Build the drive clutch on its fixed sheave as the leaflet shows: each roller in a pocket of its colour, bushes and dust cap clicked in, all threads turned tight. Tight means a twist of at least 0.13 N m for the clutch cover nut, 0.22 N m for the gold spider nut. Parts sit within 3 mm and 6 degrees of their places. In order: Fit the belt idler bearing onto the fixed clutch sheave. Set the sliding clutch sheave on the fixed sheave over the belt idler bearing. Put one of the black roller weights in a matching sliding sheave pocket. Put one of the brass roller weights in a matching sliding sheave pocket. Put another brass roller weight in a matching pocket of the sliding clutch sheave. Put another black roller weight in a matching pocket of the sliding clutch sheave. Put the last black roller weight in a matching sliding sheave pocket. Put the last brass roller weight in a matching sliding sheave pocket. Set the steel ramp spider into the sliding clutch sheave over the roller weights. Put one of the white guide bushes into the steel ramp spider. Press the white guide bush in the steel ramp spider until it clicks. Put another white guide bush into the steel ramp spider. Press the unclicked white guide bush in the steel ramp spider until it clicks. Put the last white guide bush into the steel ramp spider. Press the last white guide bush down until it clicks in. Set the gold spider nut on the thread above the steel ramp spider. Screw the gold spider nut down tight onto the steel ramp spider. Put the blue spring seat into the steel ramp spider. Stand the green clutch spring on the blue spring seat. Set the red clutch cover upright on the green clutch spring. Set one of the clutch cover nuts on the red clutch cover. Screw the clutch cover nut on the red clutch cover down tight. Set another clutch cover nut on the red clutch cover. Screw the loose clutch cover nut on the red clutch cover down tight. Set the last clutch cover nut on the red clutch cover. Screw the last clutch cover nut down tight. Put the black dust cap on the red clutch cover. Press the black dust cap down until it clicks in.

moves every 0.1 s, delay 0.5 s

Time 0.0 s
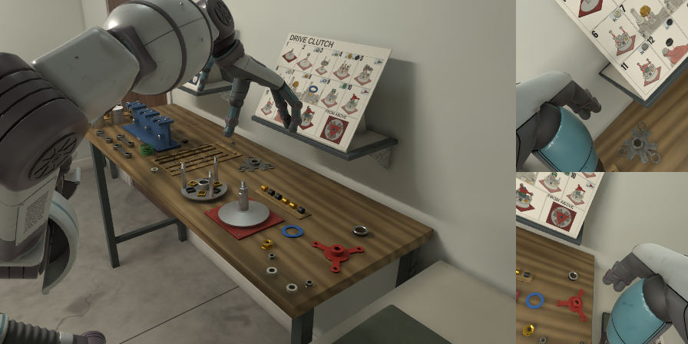C525 R503582481500600501594500533119t521486652i530630654m506630655e436542364 L470596628501600499406501467119t521514652i530370654m506370654e359612647

hold
R500498500 L500498500
R499494500e495491501 L499494500e506501500
R499488500e492483502 L499488499e509500499
R498482500e490477502 L499482499e510495499
R499478499e491475502 L499478500e510490498
R499473499e491473503 L500473500e512487497
R500473500e492473503 L500473500e512486497
R500475500e493475503 L500474500501500500500e509485497
R501478500500500499500e494477502 L500478500e506485498
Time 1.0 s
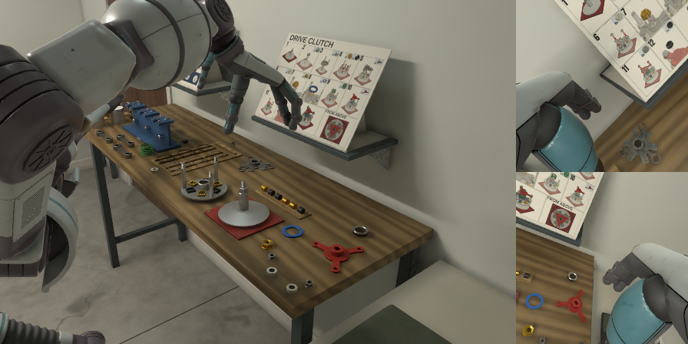C525 R503579481500600501594500533119t521486652i530630654m506630655e434536364 L470592628501600499406501467119t521514652i530370654m506370654e362611647

R500479500e495478501 L500479500e505485498
R500480500e496478501 L500480500e504484498
R500478500e495477501 L500478499500500500500e504483498
R500479500e495477501 L500479499e504483498
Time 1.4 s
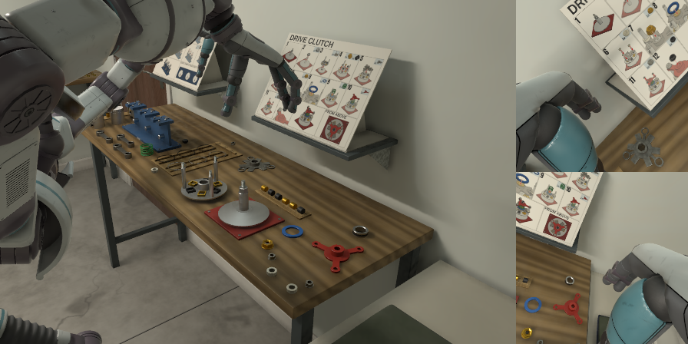C525 R502568480500600501594500533119t521486652i530630654m506630655e430525366 L470582628501600499406501467119t521514652i530370654m506370654e366605646

R499478500e495477502 L500477500e505483498
R500479500e495477501 L500479500e504483498
R500477500e495476501 L500478500e504482497
R500477500e495475501 L500477500e503481497
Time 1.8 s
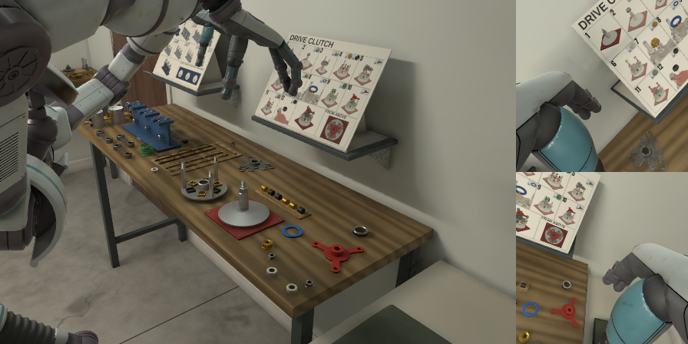C525 R503559480500600501594499533119t521486652i530630654m506630655e428516366 L470573628501600500406501467119t521514652i530370654m506370654e368599645

R499477500e495475501 L500476500e503481497
R500478500e495475501 L500477500e502481497
R500477500e494474501 L500477500e502481497
R500477500e494474502 L500477500e502481497
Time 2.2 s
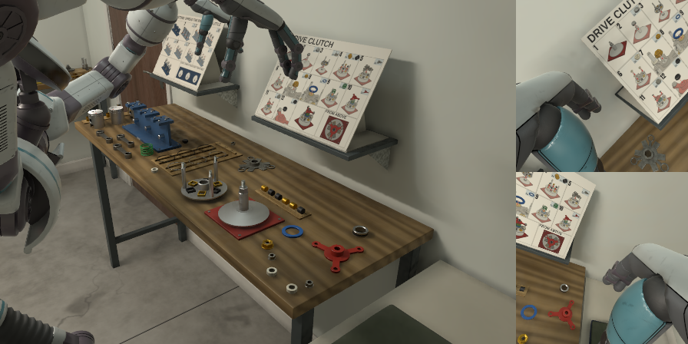C525 R503550480500600501594499533119t521486652i530630654m506630655e427506367 L470564628501600500406501467119t521514652i530370654m506370654e370592644

R500479500e494475501 L500479500e502482497
R500479500e494475502 L500480500e502483496
R501480500e495474502 L500480500e502483496
R501483500e495473502 L501484500e500484496
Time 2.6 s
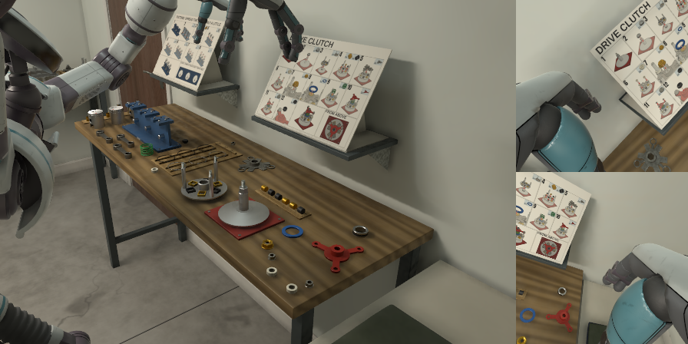C525 R502541480500600501594499533119t521486652i530630654m506630655e425496368 L470554628501600500406501467119t521514652i530370654m506370654e371583642

R502490500e497476502 L502490500e499488496
R502497501500500501500e499485502 L503498501e502496497
R503502501 L502502501500500501500e504503498
hold
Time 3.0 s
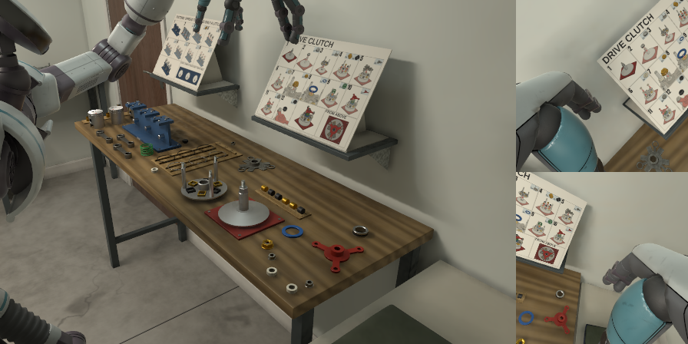C525 R502531480500600501594499533119t521486652i530630654m506630655e422485369 L470544628501600500406501467119t521514652i530370654m506370654e372576641

hold
hold
hold
B500502503
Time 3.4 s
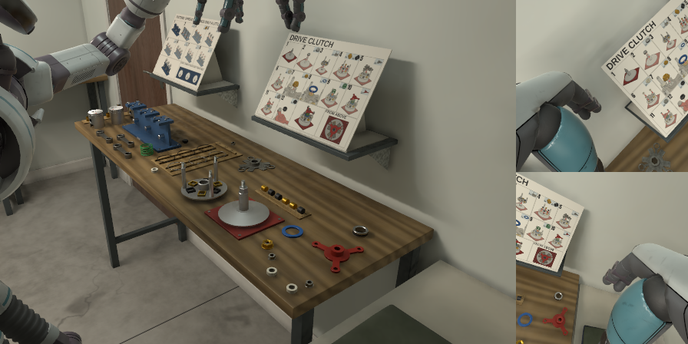C525 R503528481500600500594500533119t521486652i530630654m506630655e422479370 L470542628501600500406501467119t521514652i530370654m506370654e372574640

B502507512
B505514526
L500501505 B507522540
B508529551
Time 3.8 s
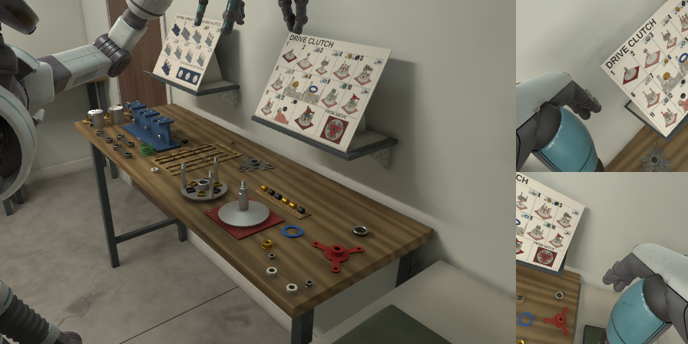C525 R504529481499600500594500533119t521486652i530630654m506630655e422479370 L471543628500600499406500467119t521514652i530370654m506370654e373574640

L498502507 B509534558
B510535560
B509532557
R499499497 B508528549
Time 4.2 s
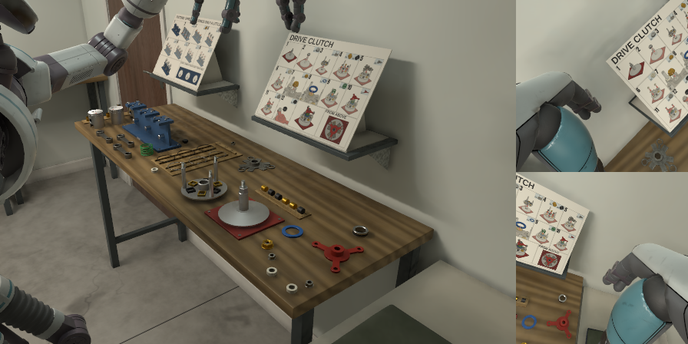C525 R503529494499600501592500539119t521486652i530630654m506630655e428479380 L461542640500600500408500461119t521514652i530370654m506370654e362574646

B506522539
B504514525
hold
hold
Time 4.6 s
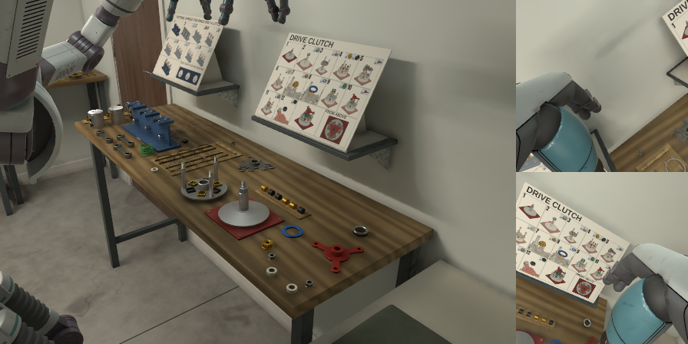C525 R494529537500600500584500554119t521486652i530630654m506630655e440479410 L429543674501600499415500447119t521514652i530370654m506370654e331574661

hold
hold
hold
hold
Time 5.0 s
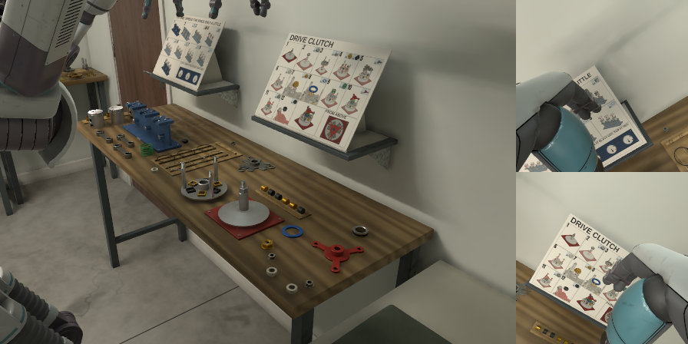C525 R487529556500600500580500560119t521486652i530630654m506630655e444479425 L411543687501600499420500440119t521514652i530370654m506370654e315574667

hold
hold
hold
R501500498 L501499498
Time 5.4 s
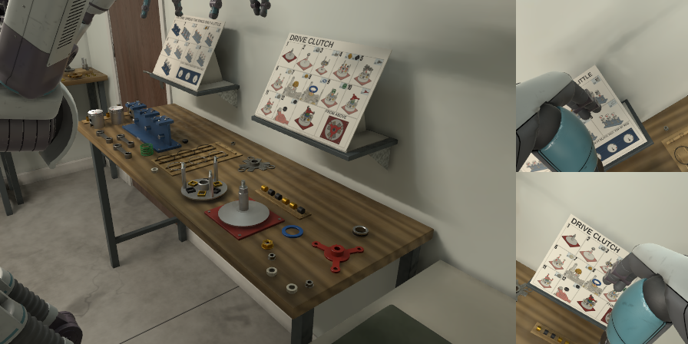C525 R489529553499600501580500560119t521486652i530630654m506630655e444479424 L413542684501600500420500440119t521514652i530370654m506370654e316574666

hold
Ri501500500m501500500
Ri503500500m502500500
Rm503500500
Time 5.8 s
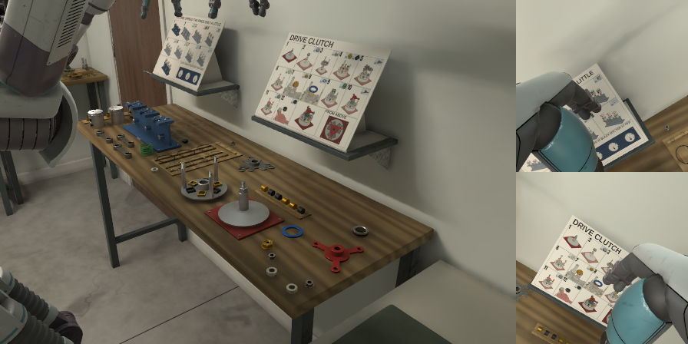C525 R488529555500600500580500560119t521486652i530630654m506630655e444479424 L412542686501600500420500440119t521514652i530370654m506370654e316574666

Ri503501500
hold
hold
hold
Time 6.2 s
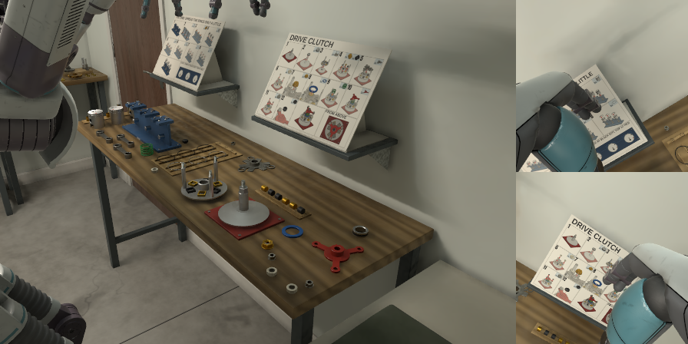C525 R488529554499600500580500560119t521486652i530629654m506630655e444479424 L412542685501600500420500440119t521514652i530370654m506370654e316574666

R501501499i500497501
R507507493t500503501i500494501m500496500e515514492
R515515486t500507501i500491501m500493500e530529484
R526524477t500510501i500490500m500490500e535538477
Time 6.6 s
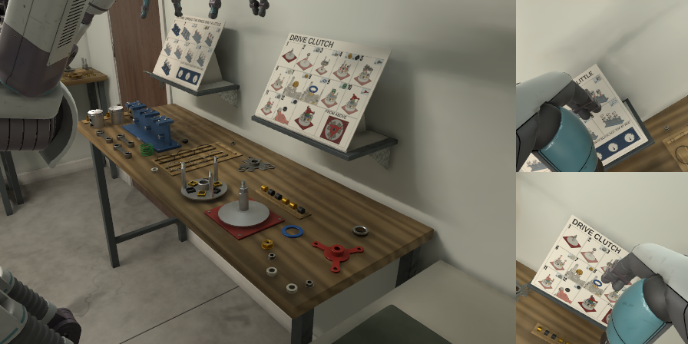C525 R488529554499600500580500560119t521486652i534630653m509630655e444479424 L412542685501600500420500440119t521514652i530370654m506370654e316574666

R533529471t500511501i500490500m500489500e525535474
R534531468t500510500i500490500m500489500e517531473
R531531469t500511500i500490500m500489500e513529474
R531530470t500511500i500489500m500489500e509527475
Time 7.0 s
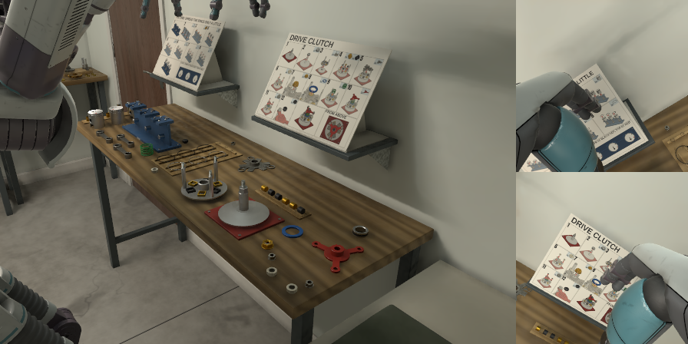C525 R490531552500600500580500560116t522489653i534624655m509627654e450485421 L412542686501600500420500440119t521514652i530370654m506370654e316574666

R532531470t500511500i500489500m500489500e505523477
R533531470t500511500i500489500m500489500
R534531469t500510500i500495500m500495500
R534533468t500502500i500496500m500495500
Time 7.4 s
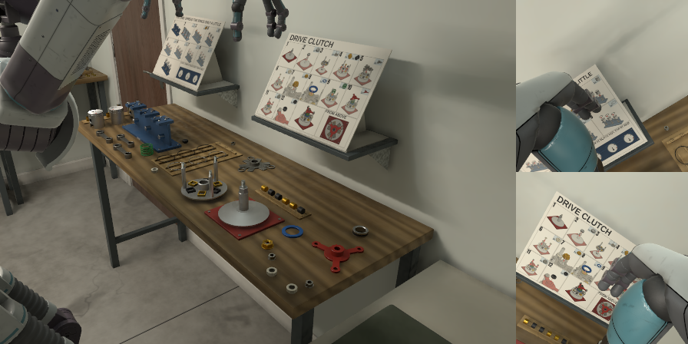C525 R506545538499600501580500560085t522505653i534609655m509611654e458498410 L413542685501600500420501440119t521514652i530370654m506370654e316573666

R534532469t500502500m500496500
R533531470t500499500i500499500m500499500
R533531470t500508499i500495499m500497499
R533531470t500501500i500499500m500499500
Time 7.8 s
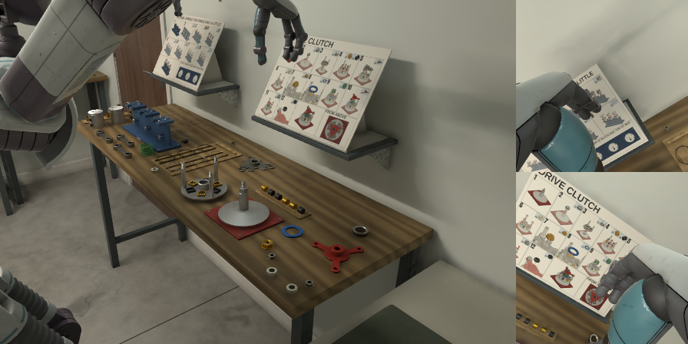C525 R518556527499600501580500560063t522516653i534598655m509600655e461509401 L412542685501600500420501440119t521514652i530370654m506370654e316574666

R533533471t500502500i500499500
R533536476i500502500
R532540482e508524495
R530544490i500501500
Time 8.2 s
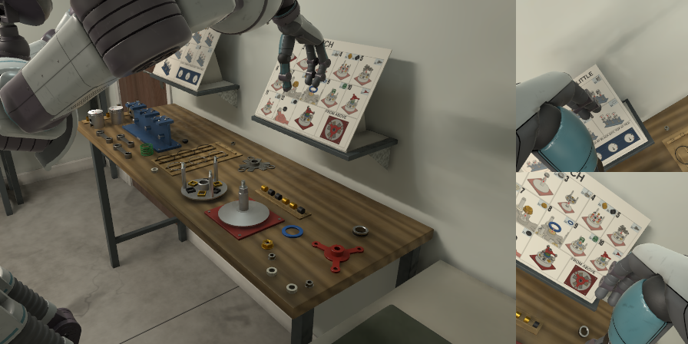C525 R532569515499600501580500560058t522518653i534596655m509598654e464521393 L412542685501600500420500440119t521514652i530370654m506370654e316574666

R527547498
R525547505500500499500
R522548510
R521549513
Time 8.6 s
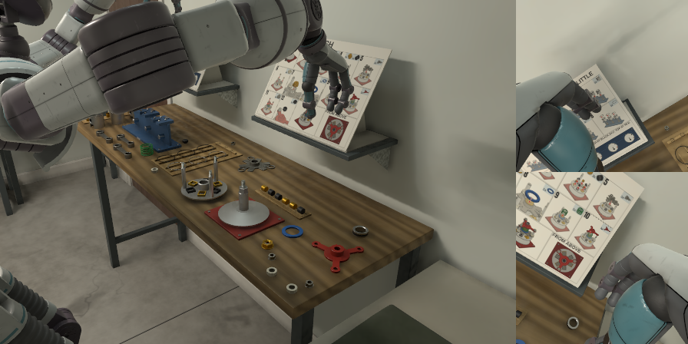C525 R547586504499600501580500560056t522520653i534596654m509597655e466531389 L412542685501600500420501440119t521514652i530370654m506370654e316574666

R521549514
R522549514
R522549514e520507528
R521549514e520509529
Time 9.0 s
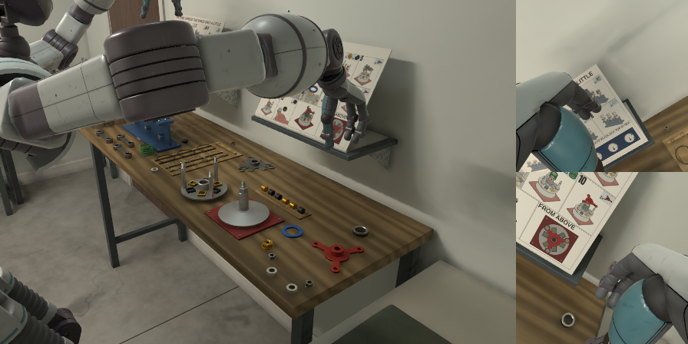C525 R556603505499600500580500560056t522520653i534596655m509597655e472534394 L412542685501600500420500440119t521514652i530370654m506370654e316574666

R521549514e520512530
R520548514
R519545513
R516535511
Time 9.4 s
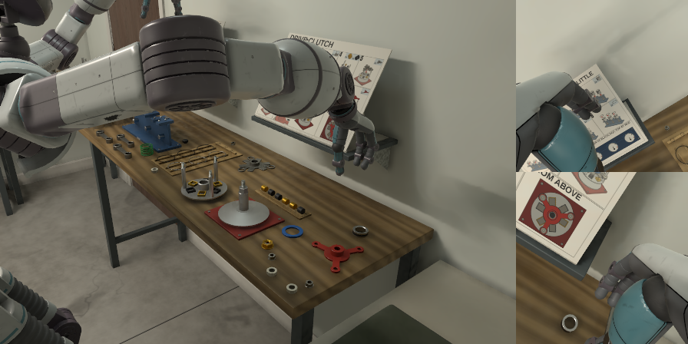C525 R565623511499600500580500560056t522520653i534596655m509597655e480535406 L412542685501600500420500440119t521514652i530370654m506370654e316574666

R511525508
R505513505
R502504502500500499500
hold
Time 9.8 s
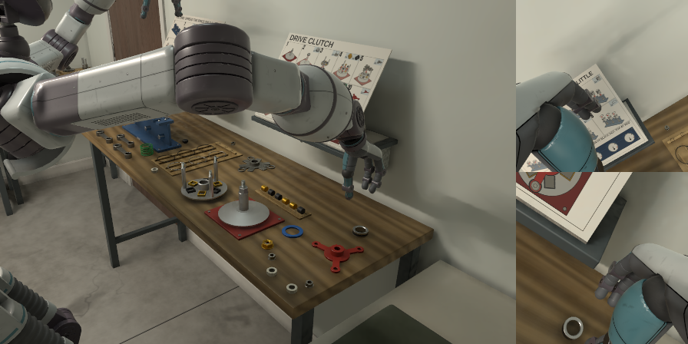C525 R573643516499600500580501560056t522520653i534596655m509597655e488540419 L412542685501600500420500440119t521514652i530370654m506370654e316574666

hold
hold
R500500500
R500501500
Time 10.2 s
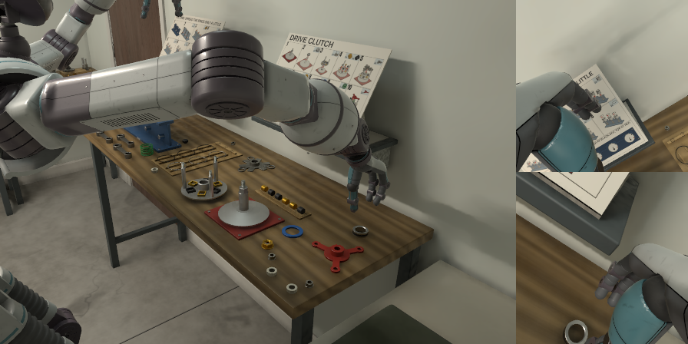C525 R576650518500600500580500560056t522520653i534596655m509597655e490543424 L413542685501600500420500440119t521514652i530370654m506370654e316574666

R500510500
R501521501
R501534501500499500500
R502540502
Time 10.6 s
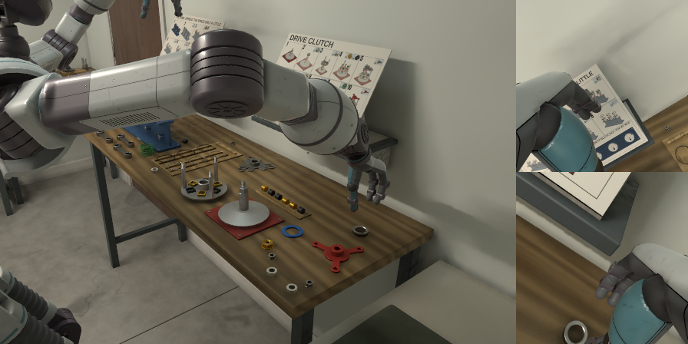C525 R576650518500600500580500560056t522520653i534596655m509597655e490543424 L412542685501600500420500440119t521514652i530370654m506370654e316574666

R502539501e508516512
R501532501501500499500e506516510
R500523500
R500514501
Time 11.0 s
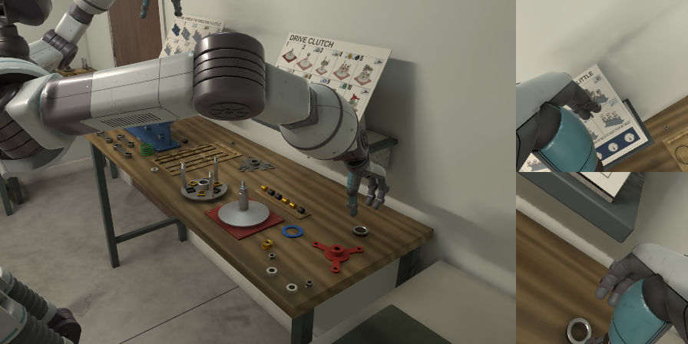C525 R576657519500600500580500560056t522520653i534596655m509597655e492545427 L412542685501600500420501440119t521514652i530370654m506370654e316574666

R498510500
hold
hold
Rt501499500
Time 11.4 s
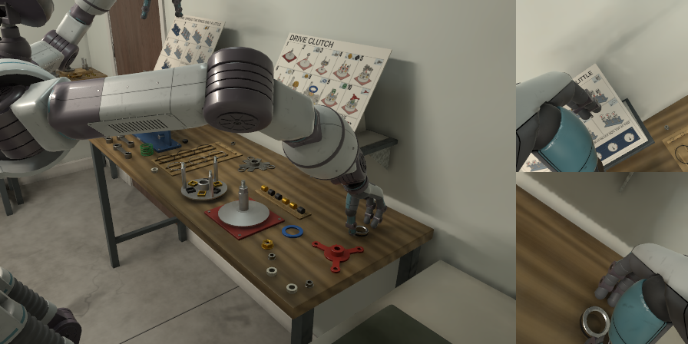C525 R577671519501600501580499561056t522520653i534596655m509597655e494551431 L413542685501600500420501440119t521514652i530370654m506370654e316573666

R501503499t501501500i500498500m500498500
R501501499t501505500i500495500m500495500
R501499499
Ri500495500m500495500
